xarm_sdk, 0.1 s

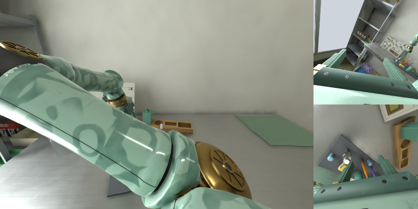R 359 -522 140, -19 -20 -96, -7 -97 22, 72. L 365 381 193, 74 -66 -12, -62 -74 27, 110. Base. Head -75 23. Camera 117 -89 445, 24 -89 -38, -96 -26 0
right.set_servo_cartesian([358.8, -522.1, 139.7, 167.2, 9.7, -6.2])
right.set_gripper_position(556)
left.set_servo_cartesian([364.5, 380.8, 193.0, 113.7, -73.2, 25.4])
left.set_gripper_position(850)
base.move(0.0, 0.0, 0.0)
head.move(-74.7, 22.6)

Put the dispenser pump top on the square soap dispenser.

right.set_servo_cartesian([359.7, -503.4, 136.5, 170.7, 6.0, -14.3])
left.set_servo_cartesian([364.5, 380.8, 193.1, 113.7, -73.2, 25.4])
